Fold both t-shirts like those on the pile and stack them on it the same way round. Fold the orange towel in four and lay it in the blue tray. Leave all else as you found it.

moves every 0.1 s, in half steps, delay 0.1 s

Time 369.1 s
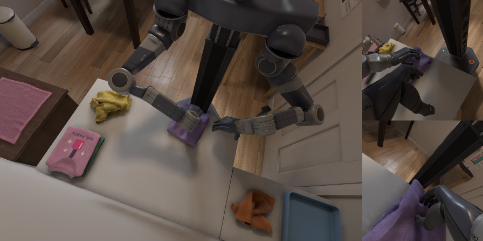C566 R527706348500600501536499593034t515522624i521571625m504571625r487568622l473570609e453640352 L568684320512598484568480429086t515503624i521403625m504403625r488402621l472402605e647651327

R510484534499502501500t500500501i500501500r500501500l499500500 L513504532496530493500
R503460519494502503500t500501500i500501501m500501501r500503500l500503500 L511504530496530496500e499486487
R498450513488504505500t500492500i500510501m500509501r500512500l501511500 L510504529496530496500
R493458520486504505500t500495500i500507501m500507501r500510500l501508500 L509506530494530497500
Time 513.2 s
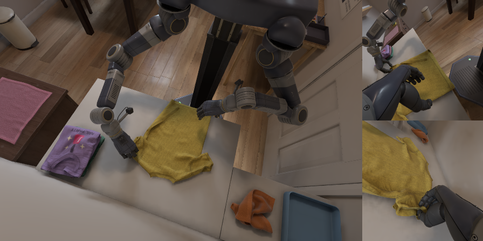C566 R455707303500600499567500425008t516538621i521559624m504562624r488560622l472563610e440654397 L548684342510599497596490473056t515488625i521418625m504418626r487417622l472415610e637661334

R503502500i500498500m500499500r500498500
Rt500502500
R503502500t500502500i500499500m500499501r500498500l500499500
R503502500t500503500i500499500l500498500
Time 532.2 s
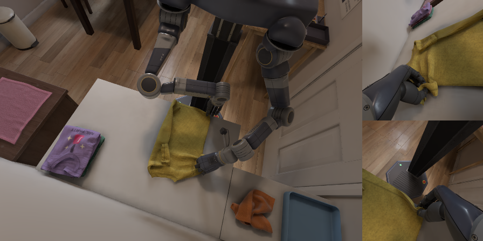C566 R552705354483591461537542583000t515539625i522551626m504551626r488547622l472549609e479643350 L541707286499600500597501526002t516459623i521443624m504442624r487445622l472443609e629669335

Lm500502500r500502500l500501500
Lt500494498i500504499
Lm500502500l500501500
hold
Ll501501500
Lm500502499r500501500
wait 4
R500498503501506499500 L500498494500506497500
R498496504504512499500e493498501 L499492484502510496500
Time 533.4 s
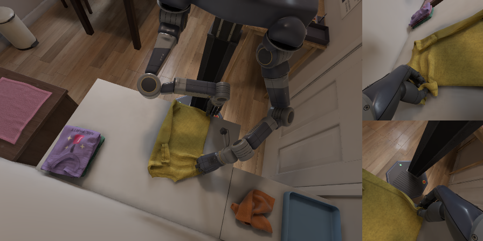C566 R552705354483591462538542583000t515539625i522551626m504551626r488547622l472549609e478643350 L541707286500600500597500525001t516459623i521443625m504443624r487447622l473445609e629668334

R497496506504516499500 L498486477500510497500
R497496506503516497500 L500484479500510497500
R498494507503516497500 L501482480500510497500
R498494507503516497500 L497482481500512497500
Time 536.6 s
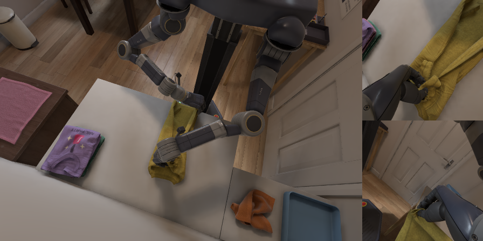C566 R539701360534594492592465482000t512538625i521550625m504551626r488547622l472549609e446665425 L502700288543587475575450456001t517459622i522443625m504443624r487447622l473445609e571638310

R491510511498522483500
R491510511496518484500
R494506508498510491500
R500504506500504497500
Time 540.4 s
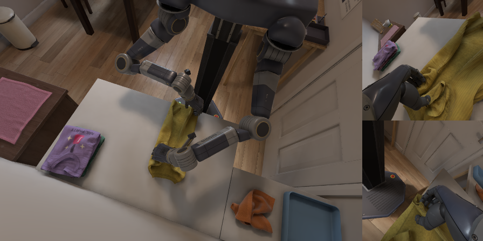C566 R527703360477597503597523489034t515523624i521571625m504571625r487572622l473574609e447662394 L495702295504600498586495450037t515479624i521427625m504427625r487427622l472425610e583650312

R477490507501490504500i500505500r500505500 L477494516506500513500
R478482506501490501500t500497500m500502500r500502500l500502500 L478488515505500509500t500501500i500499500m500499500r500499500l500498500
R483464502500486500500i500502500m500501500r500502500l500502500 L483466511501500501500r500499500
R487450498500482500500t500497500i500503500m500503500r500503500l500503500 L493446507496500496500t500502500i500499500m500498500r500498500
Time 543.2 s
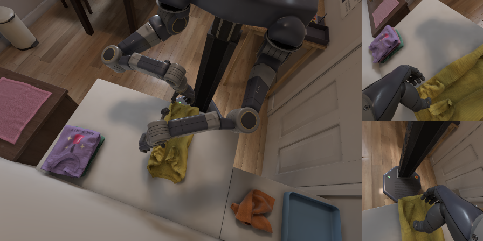C566 R511685361473595485584531545060t515510624i521585625m504584625r487585622l472587609e439646387 L484693303537593490589462474049t515485624i521421625m504421625r487421622l472418610e563636313

L517542495499500501500e514516498
L527514491
L530500491
L530498491
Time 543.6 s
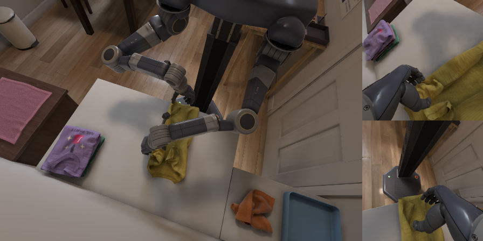C566 R512685361473595485584531545060t515510624i521585625m504584625r487585622l472587609e439647387 L488698302536593489589462474049t515485624i521421625m504421625r487421622l472418610e567639312

L530498491
L530498491
L530498491
L530500491
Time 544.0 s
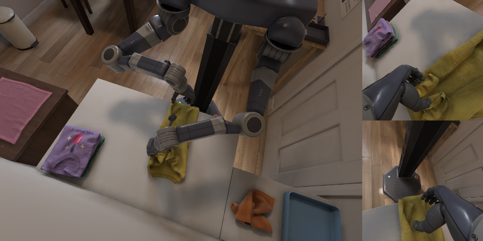C566 R512685361473595485584531545060t515510624i521585625m504584625r487585622l472587609e439647387 L494698300536593489589463474049t515485624i521421625m504421625r487421622l472418610e574641310

L530500491
L530500494
L529500493
L529498493
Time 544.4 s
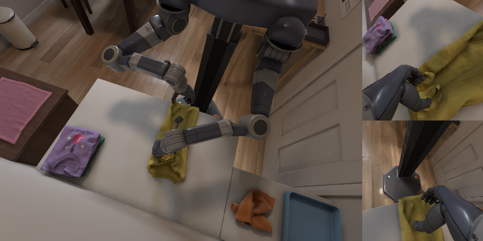C566 R512685361473595485584531545060t515510624i521585625m504584625r487585622l472587609e439647387 L500699298536593489589463474049t515485624i521421625m504421625r487421622l472418610e580642309

L519498497
hold
hold
hold
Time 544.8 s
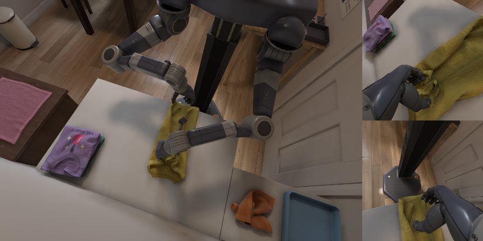C566 R512685361473595485584531545060t515510624i521585625m504584625r487585622l472587609e439647387 L502699297536593489589463474049t515485624i521421625m504421625r487421622l472418610e582643309

hold
hold
L503498500
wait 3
L508468500500506500500t500502500i500498500m500498500r500498500l500499499e506482492
L518438502501512501500t500504500i500496500m500496500r500496500l500497499e513470485
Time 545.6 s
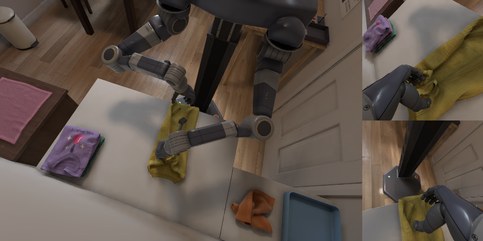C566 R512685361473595485584531545060t515510624i521585625m504584625r487585622l472587609e439647387 L503696297536593489589462473050t514485624i521421625m504420625r487420622l472418609e582641308

L529442511501522501500m500497500l500497500
L539464524501532501500t501504500i500497500m500497500r500497500l500497500
L548474538501536501500i500498500m500498500r500498500
R501500501t500497500i500502500m500502500r500502500l500501500 L554480548501536501500t500504500i500497500m500497500r500497500l500497500
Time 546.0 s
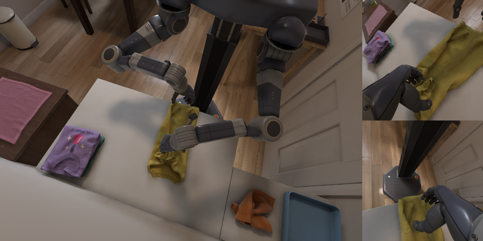C566 R512685361473595485584531545060t515510624i521585625m504584625r487585622l472587609e439647387 L510687301531593482581464454058t515490624i521417625m504416625r487416622l472414609e589639306

R497500506500492503500 L556486555501536501500t500503500i500497500m500497500r500497500l501498500
R492500510498482504500t500496500i500503500m500503500r500503500l500503500 L554490559501536501500t500503500i500497500m500497500r500497500l500497500e541508500
R491502511497478503500m500503500 L545494559501536501500t500503500i500497500m500497500r500497500l500498500e533504500
R490504512497478503500t500497500i500503500m500504500r500503500l500504499 L540496556501536499500t500503500i500497500m500497500r500497500l500497499
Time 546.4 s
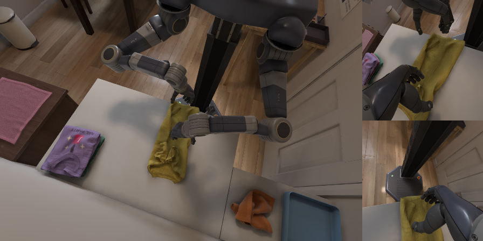C566 R510686362473595482578533553067t515506624i521588625m504588625r487588622l472590609e439646387 L521684313524594475566466433066t515493624i521413625m504413625r487412622l472410609e599642306

R490504512497478503500t500497500i500503500r500503500 L536500557500536497500
R491506511497478503500t500497500i500504500m500503500r500504500l500503499 L533502557499536499500t500503500i500497500m500497500r500497500l500497499
R492506512498478504500t500497500m500503500l500502499 L533502557499536499500
R492506512498478504500t500496500i500503500m500503500r500503500l500503499 L533502557499536499500t500504500i500497500m500497500r500497500l500496498
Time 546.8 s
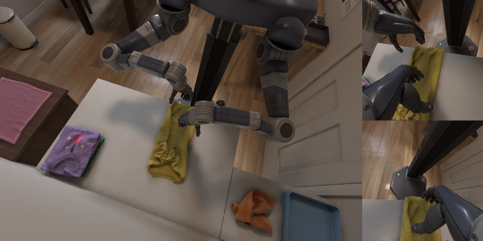C566 R508687364475594475568535565074t515502624i521592625m504592625r487592622l472593608e438645387 L528685325517593468545464418072t515497624i521409625m504409625r487409622l472408608e602644307

R494508511497478503500i500503500m500503500r500503500l500503499 L533504557499536499500e504502502
R495510513497480503500t500496500i500503500m500503500r500504500l500504498 L530504559499536499500t500503500i500497500m500497500r500497500l500497499e503500500
R497512514497480503500i500503500m500503500l500503499 L528504561499536499500t500502500e496502501
R495514515497478503500t500497500i500503500m500503500r500503500l500503498 L528508564499536499500t500503500i500496500m500496500r500496500l499494498e491506502
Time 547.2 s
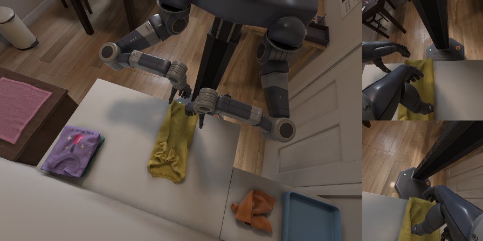C566 R507689367477592469556538574083t515498624i521595625m504595625r487596622l473595607e437644388 L534685338508593464521463410079t515500624i521406625m504406625r487406622l473406607e602644308

R496518517497478503500 L524514573497536500500e479508503
R498522515496480501500t500497500i500503500m500503500r500503500l499504498 L518522581494534500500t500504500i500497500m500496500r500496500l500496498
R499528514496480501500i500502500 L509534581494534500500i500498500
R498536510497482503500 L504546572494534500500i500498500m500498500
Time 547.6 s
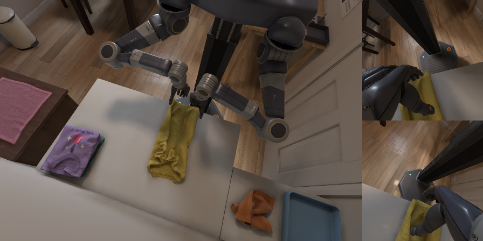C566 R506694369481591463543541580090t515494624i521599625m504599625r487599622l473596606e437644390 L537691354498591459496459409088t515505624i521402625m504402625r487401622l473403606e595647309

R500546503499490501500 L502564544497524500500t500501500
R501550499 L502572514500514500500
R501532499 L503548500500506500500
L503516500
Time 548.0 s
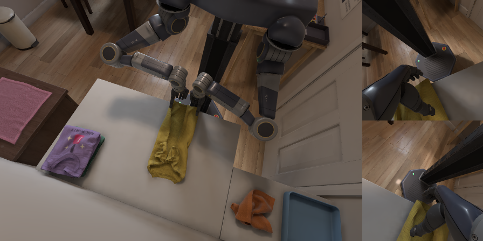C566 R506704369482591462539542582090t515494624i521599625m504599625r487600622l472597606e437646391 L537703359493591458484458411090t515506624i522401625m504401625r487401622l473403606e592651311

hold
hold
R499516499 L501514499
R496530496t500502500i500499500m500499500r500499500l500502499 L502530493t500498500i499501500
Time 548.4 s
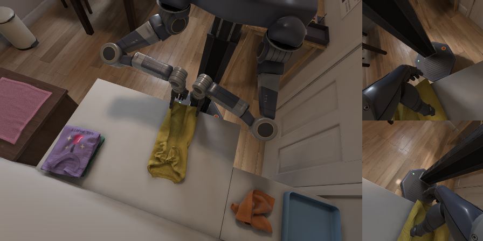C566 R505705369482591462539542582090t515494624i521599625m504599625r487600622l472597606e437646392 L537705359493591458484458411090t515506624i522401625m504401625r487401622l473403606e593652312

R495524488t500501500 L499526487t500499500m500501500
R494512484t500503500i500497500m500497500r500497500l500501500 L498512483t500498500i500503500m500503500r501502500l499500500
R494500481t500505501m500498500r500494500l500498501 L497498481t500496501m500501500
R494490481t500503500i500497500m500497500r500498500l500498501 L496488484t500497500i500503500m500503500r500503500l500502501
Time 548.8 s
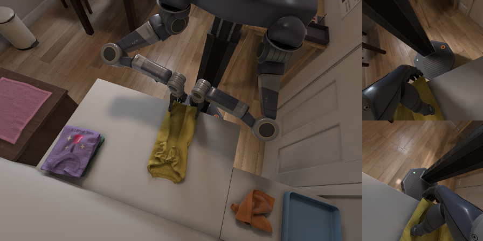C566 R504708366482591462539542582084t515498625i521596625m504597625r487596622l473596606e437646392 L537708356493591458484458411084t515503625i521404625m504403625r488402622l472404607e595652312

R496482487t500503500i500499500m500499500r500495500l500496502 L496482487t500497500i500501500m500501500r500506500l500503501e500486492
R498478491t500506500i500497500m500498500 L496480490t500494501i500503501m500502500e498484491
R497478494t500511501i500494501m500496500r500495500l500497501 L497478494t500496500i500505500m500505500r500505500l500503501
R497478494r500499500 L497478497t500493500i500508500m500509500r500505500l500506502
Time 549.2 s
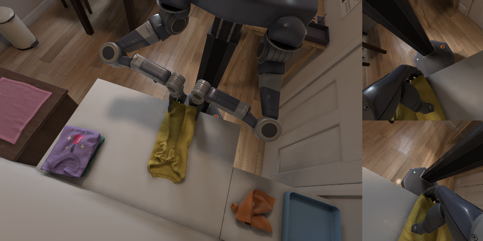C566 R503704363482591462539542582074t515505625i521593626m504595625r487592622l473592608e437645391 L536704353493591458484458411075t515497625i521408626m504406625r488408622l473408608e595649310

R500486497t500504500i500497500r500499500l500498501 L497486500t500501500i500499500m501500500r500502500l500501501
R503494500i500498500m500497500l500498501 L499494501t500495500i500501500m500501500r500503500l500502501
R504498504t500502499i500498499m500497500r500499500l500497501 L501500504i500504500m500505500r500505500l500505500
R504500507t500501499i500496499m500493500r500493500l500492500 L502502509t500493499i500509499m500509500r500509500l500505500
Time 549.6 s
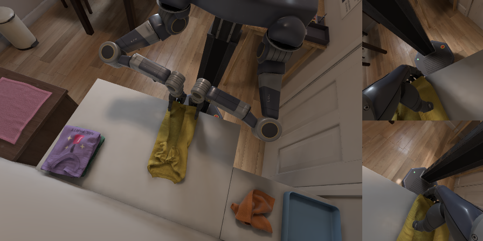C566 R503702363482591462539542582064t515510625i521588626m504590625r487591622l473589609e437644390 L535702353493591458484458411066t515492625i521412626m504411625r488413622l473413610e594649310

R505504509t500501499i500490499m500488500r500488500l500491500 L502502509t500492499i500510500m500511500r500505500l500504500
R505504509t500506500i500488500m500488500r500488500 L502502509t500500499i500500499m500501500r500503500l500502500
R504502507t500504500i500494500m500494500r500495500l500496500 L502504509t500494500i500503500m500503500r500505500l500506500
R504502507t500507500i500495500m500495500r500495500l500496500 L502504509i500507500m500505500r500507500l500507500
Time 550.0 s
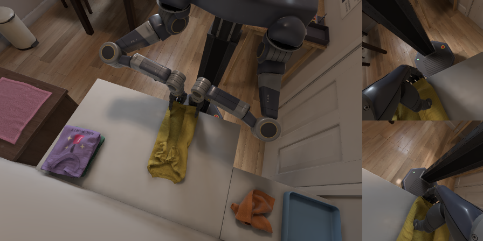C566 R504703364482591462539542582048t515514624i521577625m504578625r487578622l473580609e437645390 L535703355493591458484458411054t515487624i521418625m504418625r488420622l473418609e593650310

R504504507t500508500i500495500m500495500r500495500l500496500 L502502509t500499500i500502500m500502500r500504500l500503500
R505504509m500495500r500495500l500496500 L504502507t500495500i500503500m500502500r500504500l500503500
R505502509i500496500m500495500r500494500l500496500 L504502507t500498500i500504500m500504500r500503500l500503500
R504502507t500507500i500496500m500495500r500494500l500495500 L502502509t500489500i500512500m500512500r500509500l500508500
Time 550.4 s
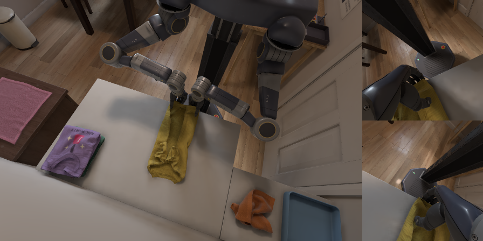C566 R504704366482591462539542582035t515522624i521572625m504572625r487572622l473574609e437645391 L536704356493591458484458411043t515481624i521424625m504423626r488426622l472424609e593650311

R504502507t500504500i500496500m500495500r500494500l500495500 L502502509t500489500i500512500m500512500r500505500l500510500
R504502507t500507500i500492500m500495500r500494500l500495500 L502504509t500497500i500501500m500501500r500504500l500504500
R504502507t500504500i500496500m500495500r500494500l500495500 L502504509t500493498i500503499m500502499r500506500l500505500
R504502507t500504500i500495500m500495500r500494500l500495500 L502502509t500495500i500505500m500506500r500505500l500505500
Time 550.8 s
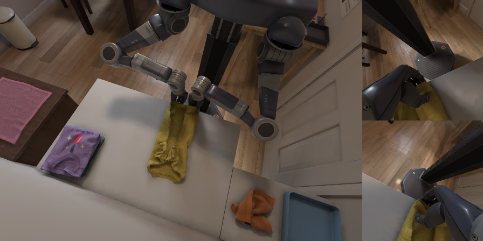C566 R505705367482591462539542582021t515529625i521564625m504565625r487564622l473568609e437646391 L536705358493591458484458411026t515473624i521432625m504431625r488433622l472432609e592651311

R504502507t500504500i500495500m500495500r500494500l500495500 L504502507t500491500i500510500m500511500r500505500l500505500
R504502507t500504500m500495500r500494500l500495500 L504502507t500499500i500501500m500501500
R504502507t500505500i500495500m500495500r500494500l500495500 L503502506t500493498i500504499m500502499r500506500l500505500
R504502504t500505500i500495500m500495500r500494500l500495500 L501502507t501489497i500506499m500503499r500506500l500505500
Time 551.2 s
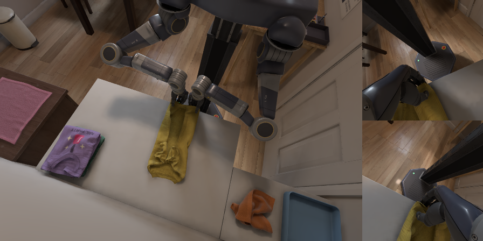C566 R505705368482591462539542582011t515533625i521559625m504559625r487557622l472561609e437646391 L536705359493591458484458411013t515466623i521439625m504438625r488439622l472438609e592651311

R503500503t500505500i500495500m500495500r500494500l500495500 Li500506499
Rt500505500i500495500m500495500r500494499l500494500
Rt500505500i500494500m500495500r500494499l500494500 Lt500495499i500503499m500502500r500502500l500502500
R501500501t500507499i500494499m500494499l500494500
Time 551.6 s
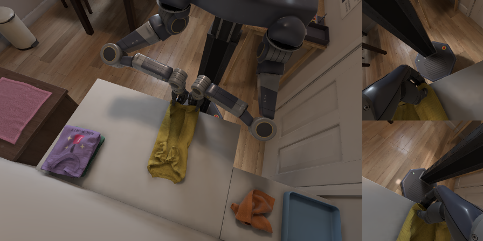C566 R506705369482591462539542582002t515537625i521555626m504553626r487549621l472554609e437646391 L536705360493591458484458411002t516459622i521443625m504441625r488444622l472442609e592652312

Rt500509499i500492498m500494499l500495500 Lt500495498i499504499m500502499r500502500l500502500
Rt500507498i500495498m500498499 Lt500494498i499505499m500503499
Rt500512496i499492497m500497498
Rt501517494i498490496m501495497 Lt501494498r500501500
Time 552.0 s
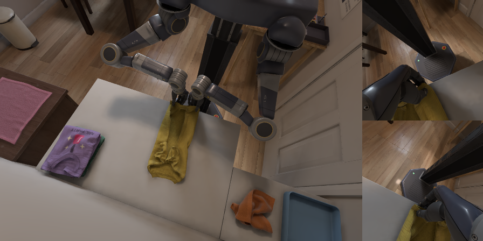C566 R506705369482591462539542582001t515535626i522551626m503552626r487547621l472549610e437646391 L536705360493591458484458411002t515459623i520443625m504442625r488446622l472444609e592652312

Rt501520494i499491497 Lt501493498l500501500
R501494501 L501494501i500505498r500501500
R501474501499498501500 L503474500500498500500
R500450500499496501500 L501450499500496500500m500503499
R501440499500494500500 L500440500500496500500
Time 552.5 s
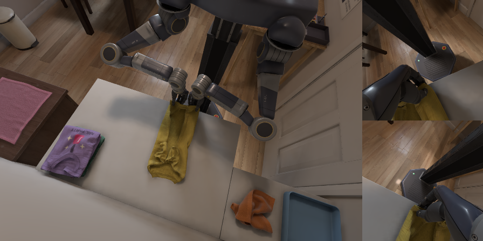C566 R506701369482591461538542582001t516536626i522552626m504552626r487547621l472549610e437645390 L536702359493591458485458411001t515459623i521443625m504442625r488447622l472445609e591650311

R500438497 L500438500500496500500
R499438499503498500500 L501438499503498500500r500501500l501501500e489474488
R499438499504498499500e497472479 L500438497504500499500e492472488
R500438497506500497500e491448476 L502438496504500499500e492474488
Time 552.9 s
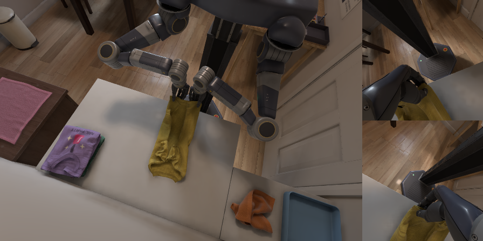C566 R505688368484591462536541584001t516536626i522552626m504552626r487547621l472549609e437640386 L536688359494591460487459410001t515459623i521443625m504443625r488447622l472446609e589645308

R499438496506500497500e493440477 L502440496506498500500
R499440493506500497500e494444481 L500440494507500499500e496468487
R498440491509500498500e492436485 L500440492509500498500e499448482
R495442486510500496500e495444488 L499442484509500498500e506450483
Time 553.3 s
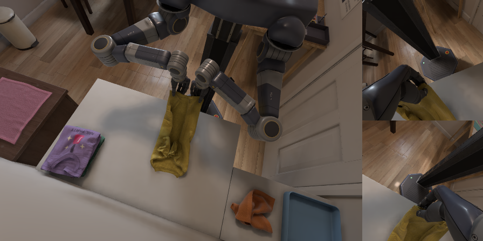C566 R505675367486593467536536586001t516536626i522552626m504552626r487547621l472549609e435626382 L536675358494593464486464408001t515459623i521443625m504443625r488448622l473446609e588637305

R494448476510500496500e496448493 L496448474510500499500e515454487
R489464461509500498500e499452493 L490464460510500499500e522458488
R485482448506502497500e503470492 L488482449507500499500e523474493
R484492441506500497500e506480489 L487492441506500497500e526482493
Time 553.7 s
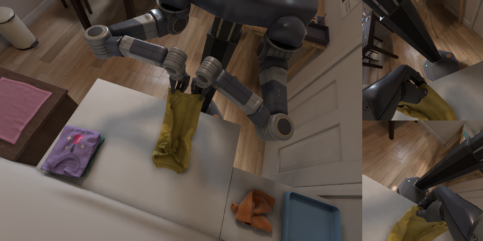C566 R503665360488596473537529588001t516536626i522552626m504552626r487547621l472549610e435617380 L534665351495596471486471405001t515459623i521443625m504443625r488448622l473446609e592629303

R484496441506500497500e508468485 L486494440504500499500e523470493
R483496443504500499500e509472483 L487496441504500499500e517474495
R483498443503500500500e512490481 L486498443504500499500e511490498
R484502444503500500500e514502477 L486502443504500499500e507500499
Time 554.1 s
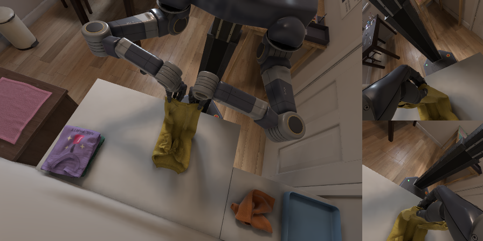C566 R499664347490597477538525589001t516536626i522552626m504552626r487548622l472549610e437612376 L531664338496597475486475404001t515459623i521443625m504443625r488448622l473446609e596624302

R484506444501500499500e514500477 L486506443503500500500e504498499
R484510444501500499500e517482477 L487510444e503480497
R485514446501500499500e518480475 L487514444501500499500e500478497
R487516447501500499500e521496473 L485516446e492490500
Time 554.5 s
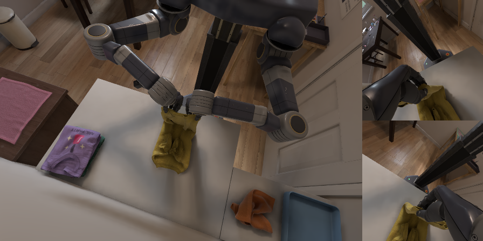C566 R496666334491598480538522590001t516536626i522552626m504552626r487548622l472549610e440610371 L528666325497597478486478404001t515459623i521443625m504443625r488448622l473446609e596621301

R487518450e521508473 L485518451503500500500e490502501
R491512470500500500500 L493512471
R498502491500500500500 L500504492
hold
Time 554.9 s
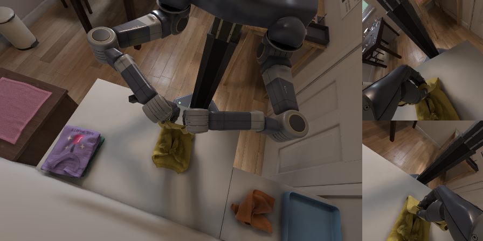C566 R493669325492598481538520590001t516536626i522552626m504552626r487548622l472549610e443611368 L526669316497598480486480403001t515459623i521443625m504443625r488448622l473446609e595622302

L501498504
hold
hold
hold
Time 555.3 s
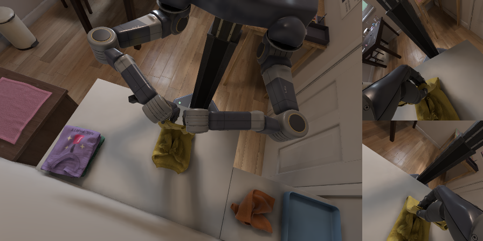C566 R493669326492598481538521590001t516536626i522552626m504552626r487548622l472549610e443611368 L526669316497598480486479403001t515459623i521443625m504443625r488448622l473446609e594622302

hold
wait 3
R501500501
R499504496 L497504494
R495514480501500499500 L494514478501500499500
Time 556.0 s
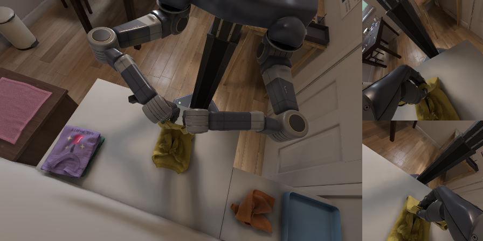C566 R493669326492598481538521590001t516536626i522552626m504552626r487548622l472549610e443611367 L526669316497598480486479403001t515459623i521443625m504443625r488448622l473446609e594622302

R492522467504500499500 L492522467504500499500
R490524463504500499500 L490524463
R489524464504500499500 L492524464503500500500
R492526467e524508476 L493526466503500500500
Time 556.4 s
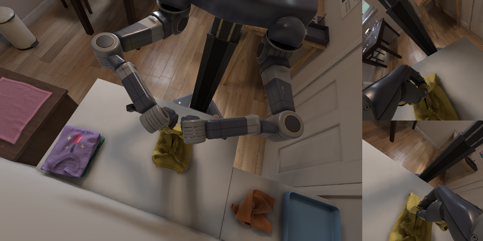C566 R491674318493598484539518590001t516536626i522552626m504552626r487548622l472549610e448615363 L523674309498598482486482403001t515459623i521443625m504443625r488448622l473446609e591624302

R493526469501500499500 L492526467503500500500e481506503
R492526467501500499500 L492526467503500500500e479502503
R492528467501500499500 L492528467503500500500
R491530470503500500500 L493530469
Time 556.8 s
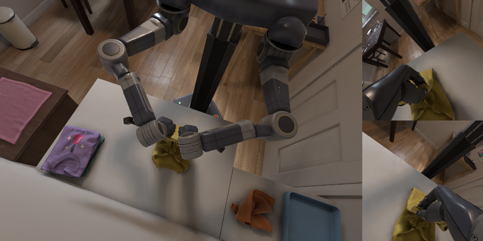C566 R489680311494599486539515591001t516536626i522552626m504552626r487548622l472549610e453617358 L522680301498599485486485402001t515459623i521443625m504443625r488448622l473446609e587626303

R491528470 L494528470501500499500
R493530471501500499500 L493530471
R493530471 L493530471501500501500
R493532471500500500500 L493532471501500501500
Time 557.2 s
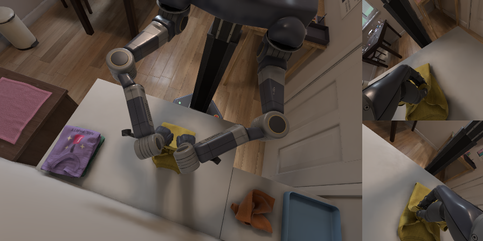C566 R488687304495599488539513591001t516536626i522552626m504552626r487548622l472549610e460621353 L520687294498599487486487402001t515459623i521443625m504443625r488448622l473446609e582628304

R494534473500500500500 L494532473
R494534473501500499500 L496534474501500499500
R494534476 L494534476
R494534476503500500500 L494536476503500500500
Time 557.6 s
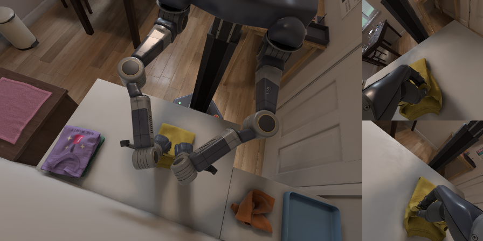C566 R486695297496599490539511591001t516536626i522552626m504552626r487548622l472549610e470626348 L518695288499599489486489402001t515459623i521443625m504443625r488448622l473446609e574630307

R495528483 L497528481
L499514493
R498502504
hold
